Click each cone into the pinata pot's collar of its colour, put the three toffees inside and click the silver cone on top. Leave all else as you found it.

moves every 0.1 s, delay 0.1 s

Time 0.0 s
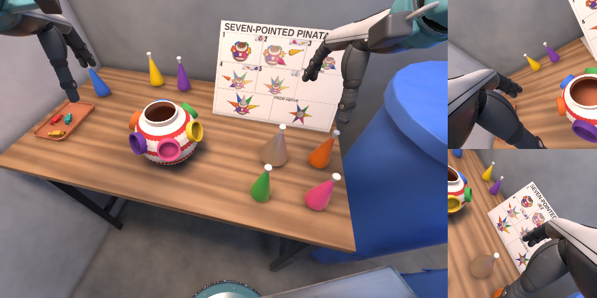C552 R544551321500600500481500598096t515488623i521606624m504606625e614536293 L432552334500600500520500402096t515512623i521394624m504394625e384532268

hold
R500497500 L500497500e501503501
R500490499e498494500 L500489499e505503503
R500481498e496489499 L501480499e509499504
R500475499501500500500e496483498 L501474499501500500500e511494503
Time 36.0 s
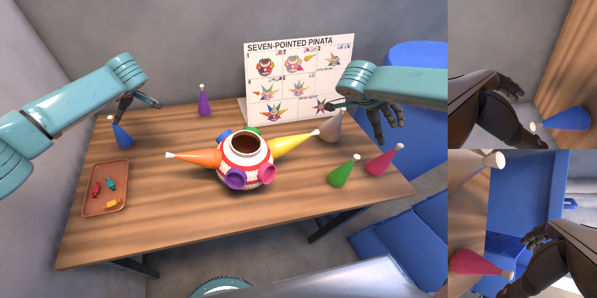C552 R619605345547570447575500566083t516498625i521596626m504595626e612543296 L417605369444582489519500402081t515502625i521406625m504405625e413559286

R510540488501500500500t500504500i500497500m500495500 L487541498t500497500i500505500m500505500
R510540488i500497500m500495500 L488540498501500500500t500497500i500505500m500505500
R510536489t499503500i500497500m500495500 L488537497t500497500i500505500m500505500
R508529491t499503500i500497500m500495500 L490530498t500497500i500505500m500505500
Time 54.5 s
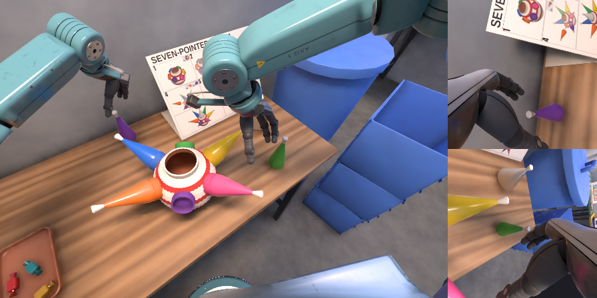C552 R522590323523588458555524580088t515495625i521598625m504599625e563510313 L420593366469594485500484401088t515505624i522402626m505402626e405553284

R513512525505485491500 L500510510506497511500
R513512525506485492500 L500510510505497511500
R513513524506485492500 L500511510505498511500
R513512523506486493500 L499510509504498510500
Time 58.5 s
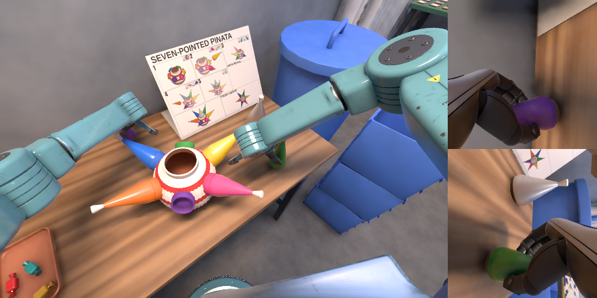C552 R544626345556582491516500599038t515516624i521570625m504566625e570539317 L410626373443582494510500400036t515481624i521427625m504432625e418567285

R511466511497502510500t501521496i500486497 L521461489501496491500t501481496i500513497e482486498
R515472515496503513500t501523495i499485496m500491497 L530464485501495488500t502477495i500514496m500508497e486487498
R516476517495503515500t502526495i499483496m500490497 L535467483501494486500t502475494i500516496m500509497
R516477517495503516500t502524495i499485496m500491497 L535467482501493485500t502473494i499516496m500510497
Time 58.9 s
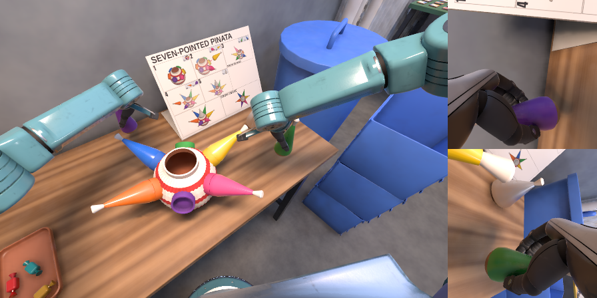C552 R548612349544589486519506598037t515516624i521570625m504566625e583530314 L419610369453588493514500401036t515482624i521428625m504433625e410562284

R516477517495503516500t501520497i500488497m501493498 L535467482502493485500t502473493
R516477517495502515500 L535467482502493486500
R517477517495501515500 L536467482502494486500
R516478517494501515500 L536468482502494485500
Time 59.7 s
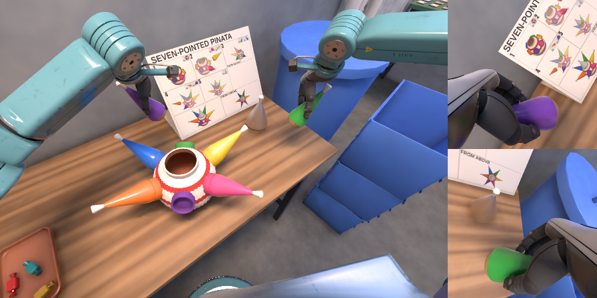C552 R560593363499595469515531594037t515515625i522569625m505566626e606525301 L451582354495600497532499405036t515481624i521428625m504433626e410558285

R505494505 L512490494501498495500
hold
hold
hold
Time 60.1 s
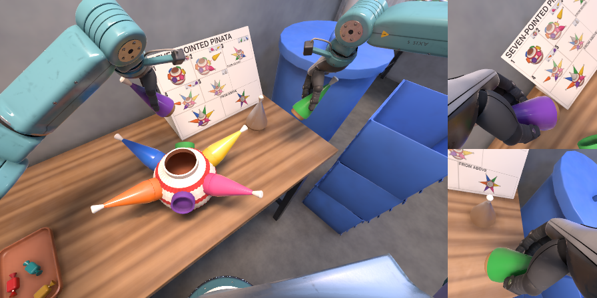C552 R562591365494594467513533593037t515515624i522569625m505566626e606526300 L455578351502600498534498406036t515481624i521428625m504433626e411558286

R500500500 B500499502
B499496507
B497492515
B496488523
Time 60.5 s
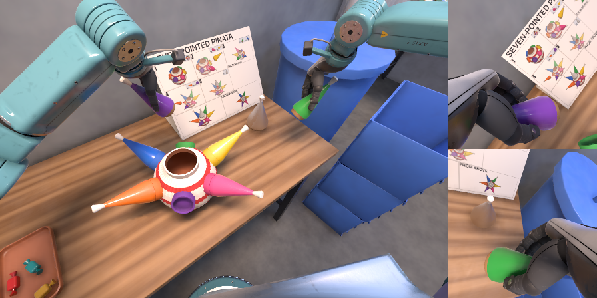C552 R562591365494594467513533593037t515515624i522569625m505566626e607526300 L455579351502600498534498406036t515481624i521428625m504433626e411558286

B495485531
B494481539
B492478546
B491474552
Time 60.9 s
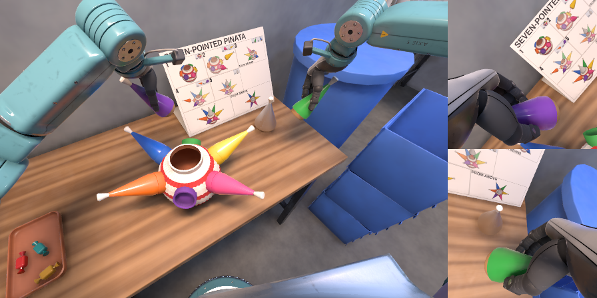C552 R562591365494594467513533593037t515515624i522569625m505566626e607526300 L455579351502600498534498406036t515481624i521428625m504433626e411558286

B491471557
B491469563
B490466568
B489464573
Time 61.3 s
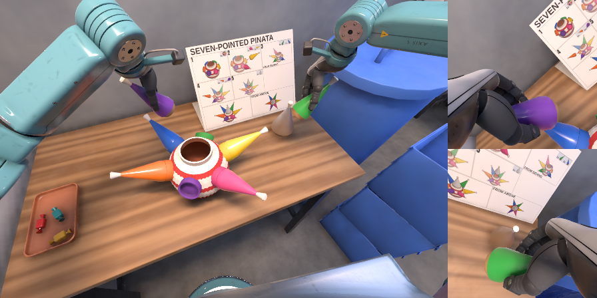C552 R562591365494594467513533593037t515515624i522569625m505566626e606526303 L455579351502600498534498406036t515481624i521428625m504433626e411558283

B488462576
B488461579
Rt503520497i499488497 B489460581
B489459582
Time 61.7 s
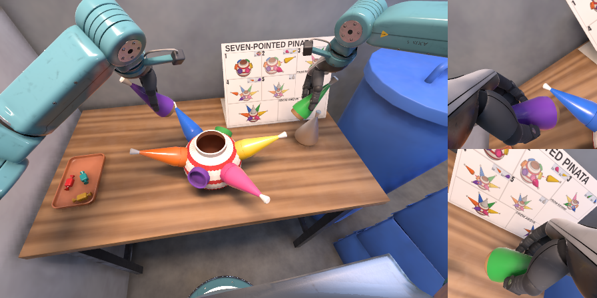C552 R562591365494594467513533593037t515515624i522569625m505566626e606526300 L455579352502600498534498406036t515481624i521428625m504433626e411558286

B488459582
B488459582
B488460581
B488461579
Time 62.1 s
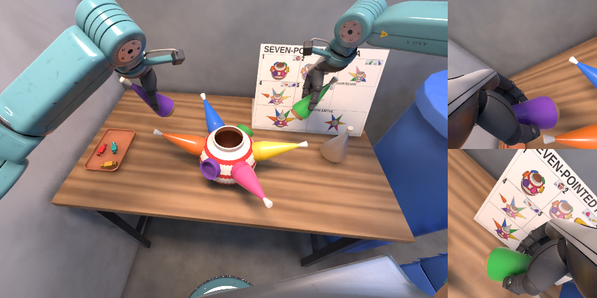C552 R562591365494594467513533593037t516515625i522569625m505565626e606526300 L455579352502600498534498406036t515481624i521428625m504433626e411558286

B489462576
B489464572
B490466568
B490468564
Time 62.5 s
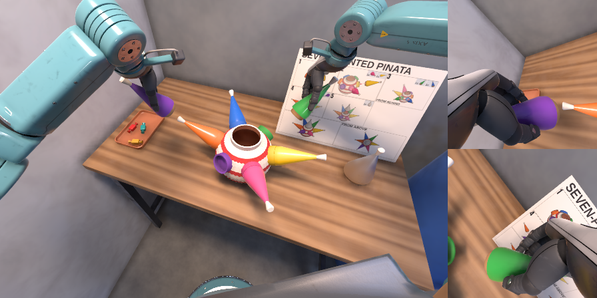C552 R562591365494594467513534593037t516515625i521569625m505565626e606526300 L455579352502600498534498406036t515481624i521428625m504433626e411558286

B491471559
B492474552
B493478545
B493481539
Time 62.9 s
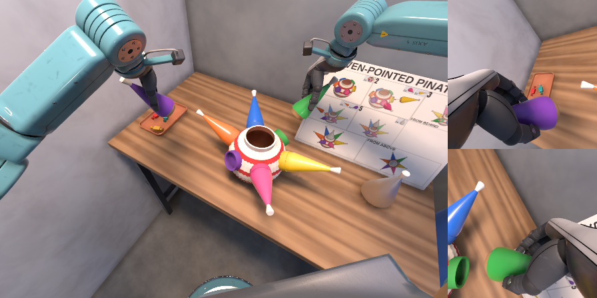C552 R562591365494594467513533593037t516515625i521569625m505565626e606526302 L455579352502600498534498406036t515481624i521428625m504433626e411558284

B494485532
B496488524
B498492516
Rt500520496m500493497 B499496508
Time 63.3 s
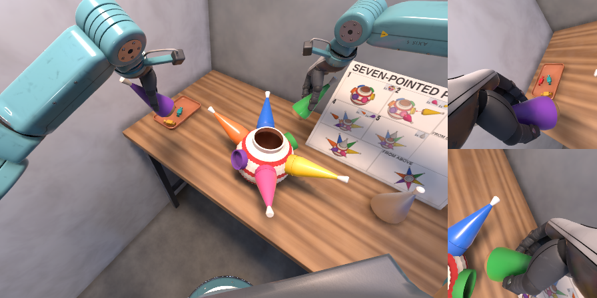C552 R562591365494594467513533593037t516515625i521569625m505565626e606526300 L455579352502600498534498406036t515481624i521428625m504433626e411558286

hold
hold
hold
hold
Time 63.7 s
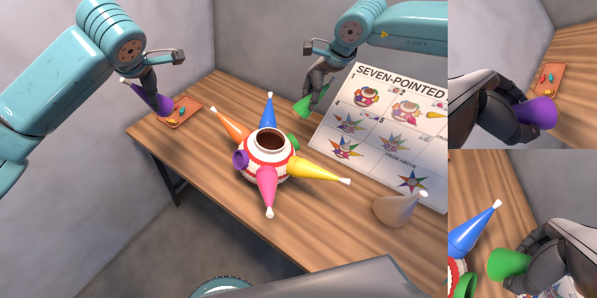C552 R562591365494594467513533593037t515515624i521569625m504565625e607526300 L455579352502600498534498406036t515481624i521428625m504433626e411558286

R504504498499500504500 L509507492502500496500
R508507495498500508500 L518514482504500491500
R512510493497499511500 L526520474505499488500
R513511493497499513500 L531523470505499485500
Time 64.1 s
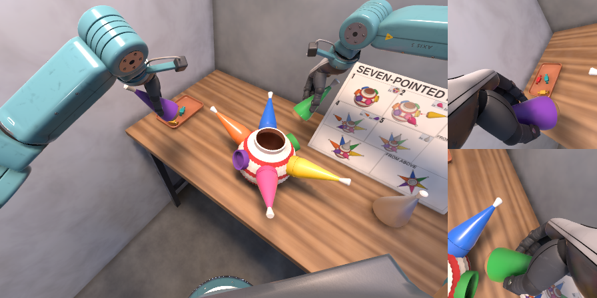C552 R564593363487593465510536593037t515515624i521569625m504565625e610528297 L460582347510599502534499406036t515481624i521428625m504433626e410566282

R514513492496499514500 L534526468506499484500
R515514491496499515500 L534527467507499484500
R515514491497498515500 L534528467507500484500
R514515491497498515500 L534528468506500484500e502533473
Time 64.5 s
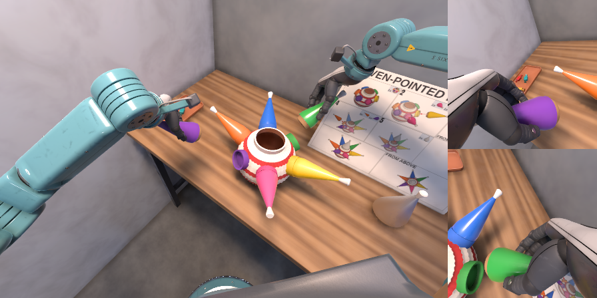C552 R568597360471587461502542591037t515515624i521569625m504565625e615533293 L474592335529595511536499407036t515481624i521428625m504433626e410578275

R509517491497498514500t502522496i499487496 L534528473505499485500e506529475
R502519490497499511500t502520497i499488497 L534526479505499488500
R494517491498499507500t502522496 L530522489503500492500
R489513493t502520497 L522518499
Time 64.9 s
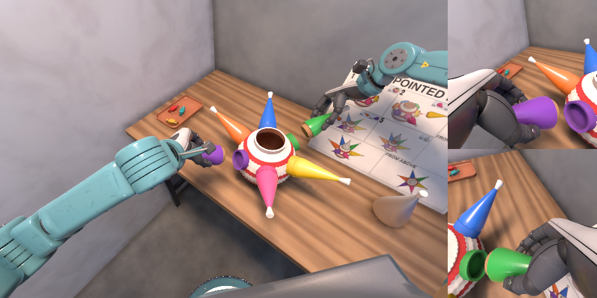C552 R571605355455578456490545589037t515515624i521569625m504565625e619539289 L491604323549585519536500407036t515481624i521428625m504433626e414593263

R491508496 L512510502
hold
L500500500
hold
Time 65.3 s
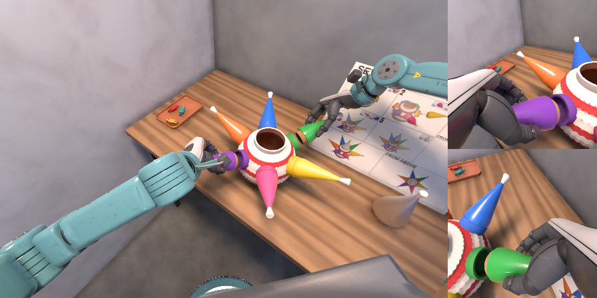C552 R568608354454577455489545589038t515515625i521569625m504565625e618539289 L495608323551584519536500407036t515481624i521427625m504433626e417594263

hold
hold
R499500499 L500500501
R497502499500499501500 L501501502501500499500
R496503499499499501500 L503502502501499499500
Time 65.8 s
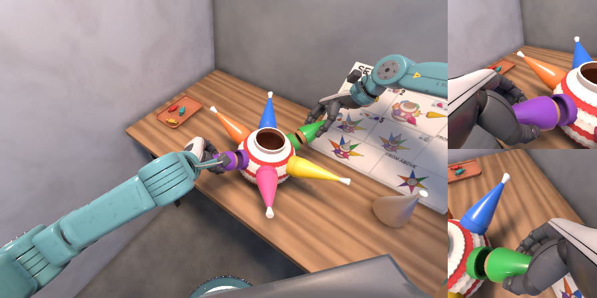C552 R568608354454577455489545589038t515515625i521569625m504565625e619539289 L495608324551584519536500407036t515481624i521427625m504433626e417594263

R495503499499499501500 L503503502t501474494m500510496
R495503499499499501500 L504502503
R495503499499499501500 L504502502
R495502499 L505502502501500499500
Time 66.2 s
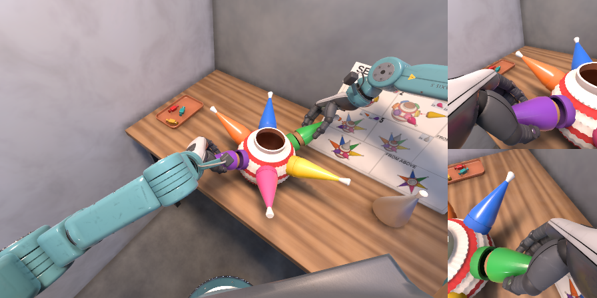C552 R566609353454575453487546588038t515515625i521569625m504565625e618540290 L497609325551583520537500407036t514482625i521428625m503433625e418594263

R495502498 L505502502
R495502498t501521496 L505502502500500500500
R496502498 L505502502
R496502498 L505502502
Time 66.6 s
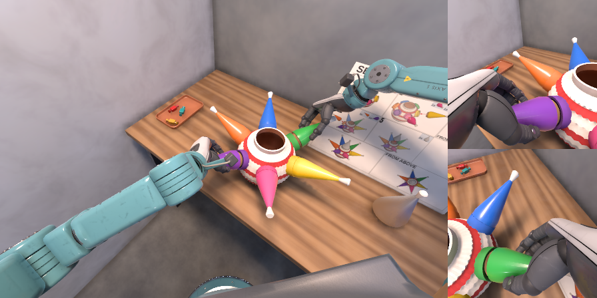C552 R564610352454575453486546588038t515515625i521569625m504565625e617541290 L499609326552583521537500407036t514482625i521428625m503433625e420595263

R496502498 L505502502
R495502498 L505502501
R495502498 L505502501
R494503497t501522496i500487497 L505502502
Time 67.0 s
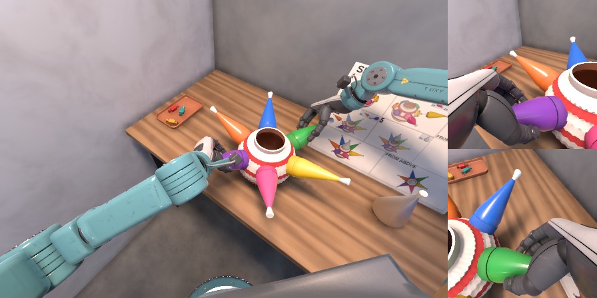C552 R562611352454575453487546588038t514515624i521569625m504566625e617541290 L501610327552583521537500407036t514482625i521428625m503433625e422595264

R492504497t502525495i500485496m500492497 L507503502
R491504496t503528494i500484495m500491497 L508504503
R489505495t505529494i499483495 L510504503t506473493e506499504
R488506494t505529494m501490497 L511505503e506499504
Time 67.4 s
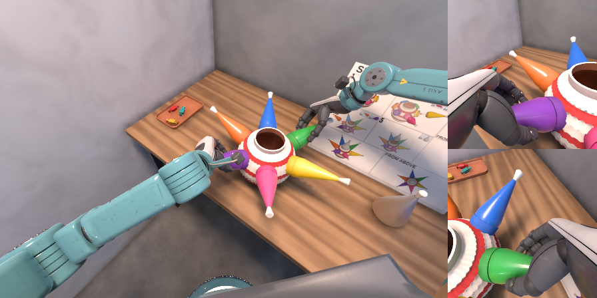C552 R562611352454576454487546588037t512515624i521569625m503566625e617541291 L501611328551583521538500407037t511482624i520428625m503433625e423595265

R501501501 L500500500e500501498
L500500499500501499500t506472493m501508497
R499501500
hold
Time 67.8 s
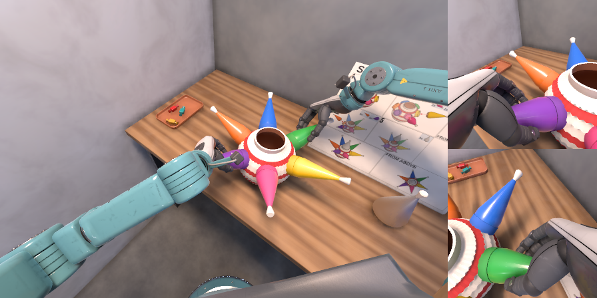C552 R562611352454575453487546588037t513515624i521569625m504565625e617541291 L501610327552583521537500407037t513482624i521428625m503433625e423595264

R499501499500500500500
hold
L501500500
R501500500 L500500499
R502499501 L499499498
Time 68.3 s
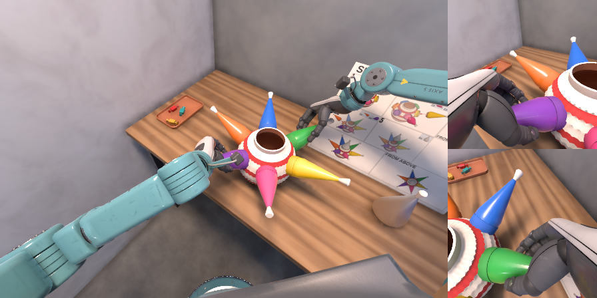C552 R562611352454575454487546588037t513515624i521569625m504565625e617541290 L501610327551583521538501407037t512482624i521428625m503433625e423595264

R503499501t502529494i499484496m501491497 L498499498
R503499501t501522496i500488497m500493497 L497499499
Rt501524495i499486496m500492497 Lt502473493m501509497
Rt502527494i499484495m500491496
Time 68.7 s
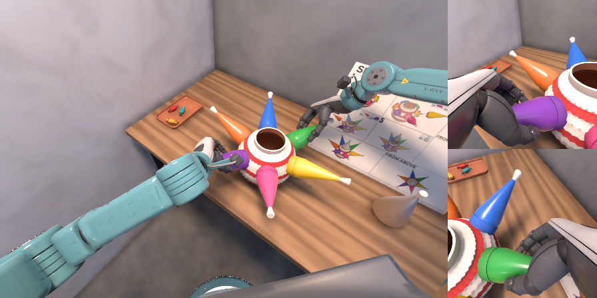C552 R562611352454575453487546588037t513515625i522569625m504566626e617541290 L501610326552583521537501407036t514482624i521428625m503433625e422596263

Rt502529493i499483495m501490496
hold
Rt501519497i499489497m500494498 Lt500482497i500511498m500506499
R503498501t500504500i500497500m500498500 L497498499t500496500i500503500m500501500
Rt500499500i500501500m500501500 Lt500501500i500499500m500499500
R504497502t500499500i500501500m500501500 L497497499t500501500i499499500
R504496502t500498500i500502500m500502500 L496495499t500502499i500498499m500498499
R506491504t500497500i500503500m500503500 L494491498t500502500i500497500m500497500
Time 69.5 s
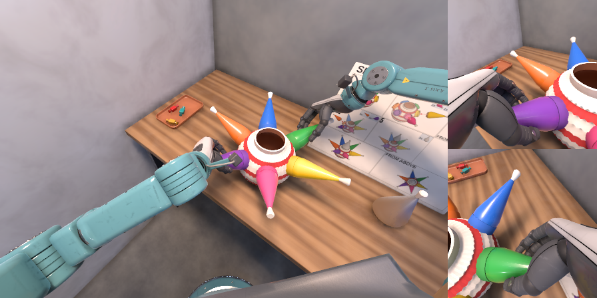C552 R563610352454575453487546588040t513513625i522571625m504567626e617541290 L500610326552583521537500407040t513484624i521427625m504432625e422595263

R509485508t500495500i500508500m500509500 L489485496t501505500i500493500m500490500
R514479511t501492500i500512500m500517500 L483477494i500493500m500489500
R516473513t501489500i500516500m500518500 L478472493499499500500t501502500i500496500
R517468513500502498500t501486500i500517500m500519499 L473470494499497500500e483489505
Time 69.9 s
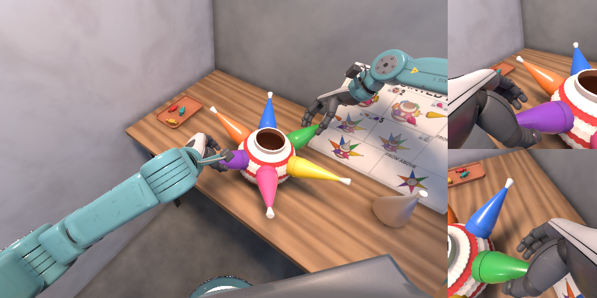C552 R567604355454575453487546588054t514508625i522579626m504577626e617539290 L495603325552583521537500407051t514488624i521420625m504423625e418594264

R516465511500503497500t501484499i499517500m500518499 L468470495499494500500t501500500e482488505
R514463509500504496500t501488498i499513499m500518499 L465472497499492500500e483489503
R513463507500505495500i500509498 L465473498498492500500e485489502
R512465507500505494500 L466475498498492500500e486489502
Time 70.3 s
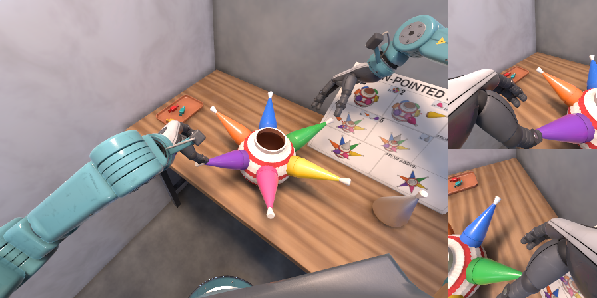C552 R574590360454577455492547588095t515490624i521601626m504601625e617535290 L482591323550583524544499410054t515488624i521419625m504419625e411589265

R511469506500505495500i500503499 L469477498498492500500e488490503
R508474505500504496500 L475482499499493500500e491492503
R506481503500503498500 L483487500499496500500e493494502
R503491502500501499500 L492493500499498500500
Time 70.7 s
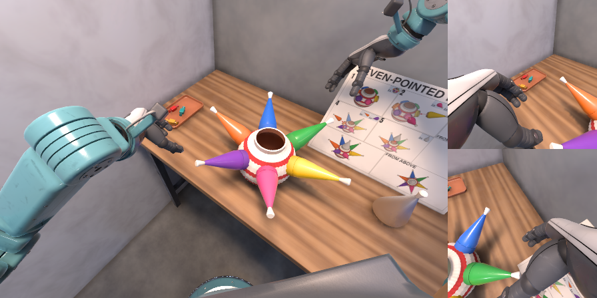C552 R579576362457580459502547588096t515488623i521606624m504607625e617530290 L469581322548583528554497416054t515488624i521419625m504419625e406585266

hold
hold
L500501500
hold
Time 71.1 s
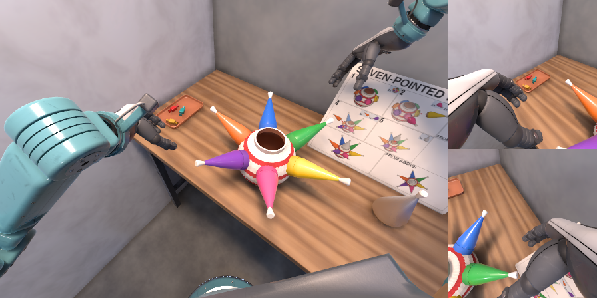C552 R579574363457581459503547588096t515488623i521606624m504607625e617529291 L467579322547583528556496417054t515488624i521419625m504419625e405584266

hold
hold
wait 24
B501501495
B503504482
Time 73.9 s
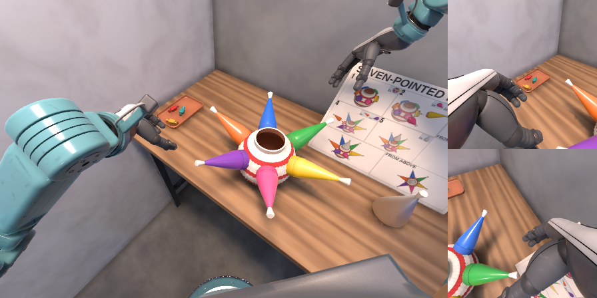C552 R579574363457580459503547588096t515488623i521606624m504607625e617529291 L467580322547583528556496417054t515488624i521419625m504419625e405584266

B506508466
B508512452
B510514442
B512515434
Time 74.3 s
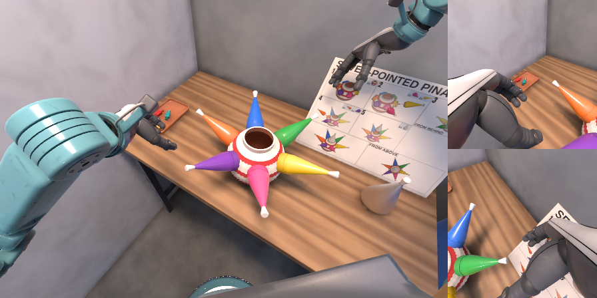C552 R579574363457581459503547588096t515488623i521606624m504607625e616529293 L467580322547584528556496417054t515488624i521419625m504419625e405584264

B513516430
B513516431
B511515436
B510513445
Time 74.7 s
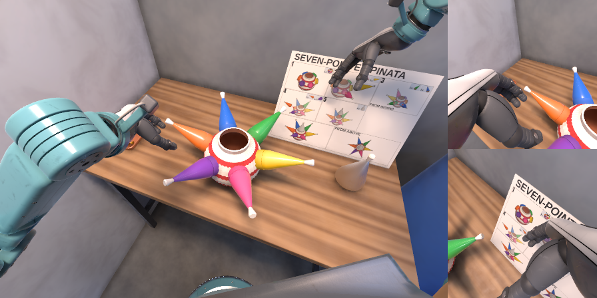C552 R579574363457581459503547588096t515488623i521606624m504607625e616529293 L467580322547584528556496417054t515488624i521419625m504419625e405584263

B508510457
B505506471
B502503486
hold
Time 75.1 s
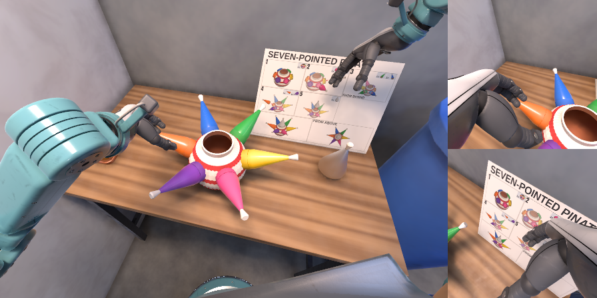C552 R579574363457580459503547588096t515488623i521606624m504607625e617529291 L467580322547584528556496417054t515488624i521419625m504419625e405584266

hold
hold
hold
hold
hold
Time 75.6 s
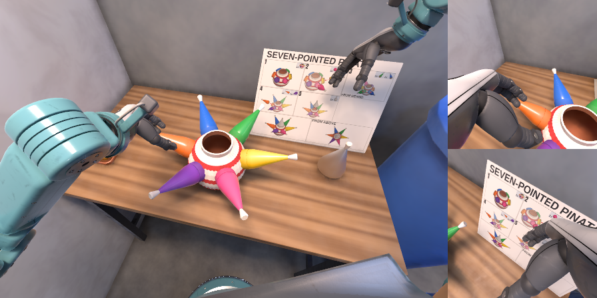C552 R579574363457580459503547588096t515488623i521606624m504607625e617529291 L467580322547583528556496417054t515488624i521419625m504419625e405584266

hold
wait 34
L489507505499503502500t500497500i500502500m501502500
L477515510497505505500t500496500m501501500
L466521515496507507500t501489499i500507499m500503499
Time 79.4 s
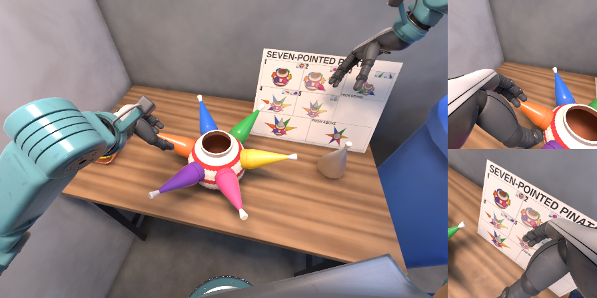C552 R579574363457580459503547588096t515488623i521606624m504607625e616529291 L464582323546585526553496416052t515487624i521420625m504420625e403584265

L460525518496509508500t500498500i500501500m500501500
L457527519496510508500t500501500
L456527518497510508500
L457527518497509509500
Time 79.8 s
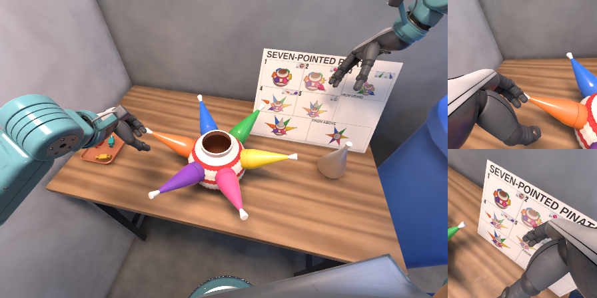C552 R579574363457580459503547588096t515488623i521606624m504607625e617529291 L447592330539591514542496409047t515483624i521422625m504421625e392582257

L457528519497509510500
L457528519498510510500
L457528518498510509500
L457528518499510509500
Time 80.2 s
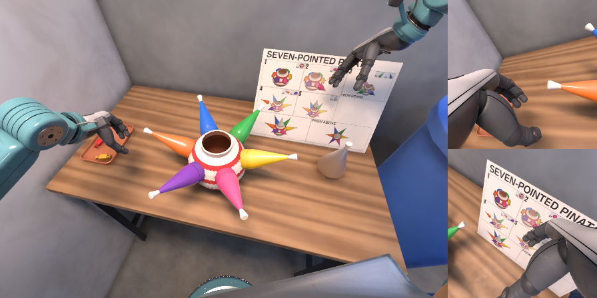C552 R579574363457580459503547588096t515488623i521606624m504607625e617529291 L428605338527596506529498404048t515484624i521422625m504421625e386578251

L457527518499510510500
L457527518499509510500e497493504
L458527518500509510500e499493506
L459527517500510510500
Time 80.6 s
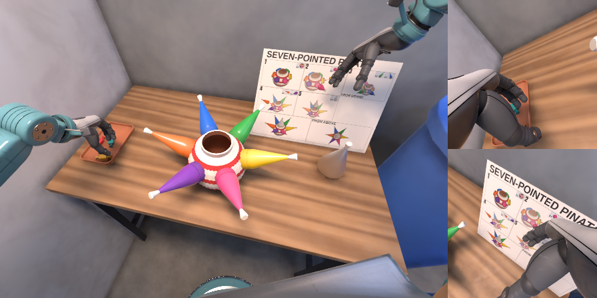C552 R579574363457581459503547588096t515488623i521606624m504607625e617529291 L409617345514599500515498401048t515484624i521422625m504421625e384575252

L462526516500509509500
L469521514501507508500
L478515510501506506500
L488508505
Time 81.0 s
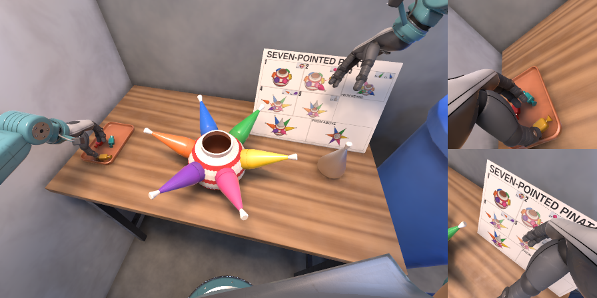C552 R579574363457581459503547588096t515488623i521606624m504607625e617529290 L394627352502600500503500400048t515484624i521422625m504421625e386574256

hold
L500500500
hold
hold
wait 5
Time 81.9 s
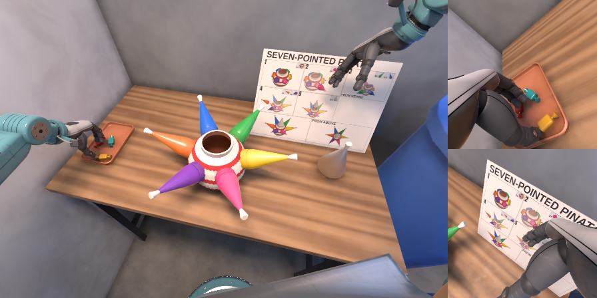C552 R579574363457580459503547588096t515488623i521606624m504607625e617529291 L392628353501600500501500400048t515484624i521422625m504421625e386574257

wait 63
L502504500496499501500t500497500i500504500m500503500
L504508499492498501500t500496500i500505500m500505500
L505510499491498500500t500496500i500505500
L504509499491498500500t500496500i500505500m500504500
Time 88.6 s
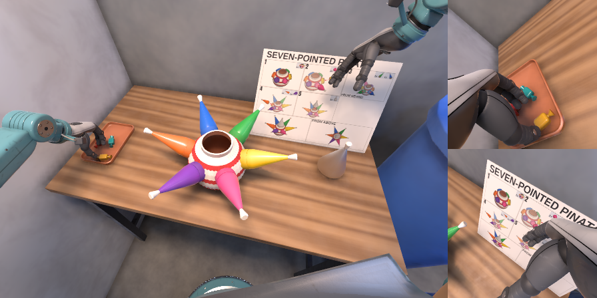C552 R579574363457581459503547588096t515488623i521606624m504607625e617529291 L393630352500600493503493400041t515481624i521425625m504425625e388574259

L503509499490498500500t500497500i500505500m500504500
L503509499491498500500t500497500i500505500m500504500
L502510500495499500500t500497500i500505500m500504500
L500509500t500496500i500505500m500504500
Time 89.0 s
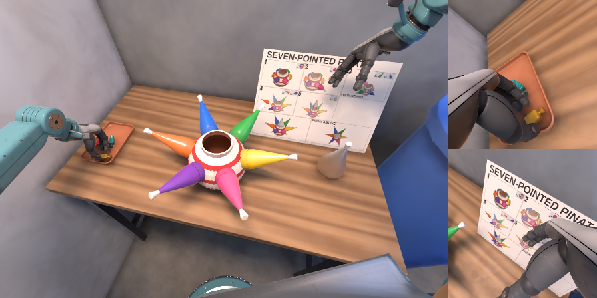C552 R579574363457581459503547588096t515488623i521606624m504607625e616529291 L394634351501598480506480402032t515478624i521432625m504430625e392573265

L500507500i500505500m500504500
L500505500t500496500i500505500m500504500
Lt500496500i500505500m500504500
Lt499496500i500505500m500504500
